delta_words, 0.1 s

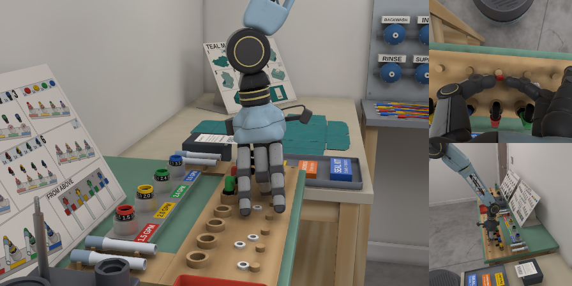R 110 364 936, 18 98 -3, -20 0 -98, 16, tips 0 -21 157, 30 125 157, 0 19 160, -30 124 157. Camera 375, 0 28 96, 100 0 0

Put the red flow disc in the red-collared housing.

R down 2 tipaway 0 open 1t500500500i500500500m500499500r500500500
